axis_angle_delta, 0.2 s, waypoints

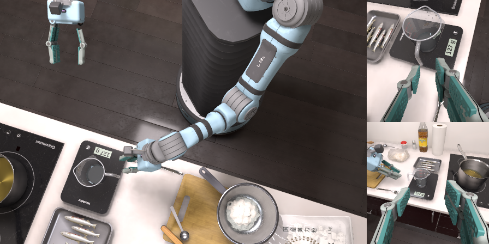R 590 -3 330, 45 74 -50, 85 -52 0, 60. L 585 304 140, 60 -18 -78, -43 -89 -12, 26. Camera 493 493 1189, -11 -21 -97, -89 46 0

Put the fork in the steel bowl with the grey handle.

right position: 0.0 0.0 0.0; rotation: -0.28 -0.16 0.95 0.5
left position: -2.7 1.4 -2.0; rotation: 0.35 0.83 -0.43 9.4
